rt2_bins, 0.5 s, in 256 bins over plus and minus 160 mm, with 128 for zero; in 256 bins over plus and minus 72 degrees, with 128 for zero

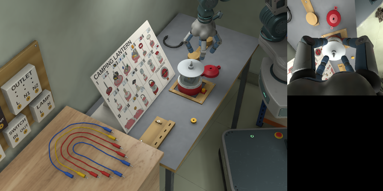R 433 -76 199, 0 0 -100, 7 100 0, 68, tips 0 -44 158, 44 0 157, 0 44 157, -44 0 158. Base. Camera 673 1286 1370, 1 -68 -73, -100 2 -3

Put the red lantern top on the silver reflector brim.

0 106 106 125 128 128 104 74 128 110 128 146 128 128 128 146 128 110 128 128 128 128 128
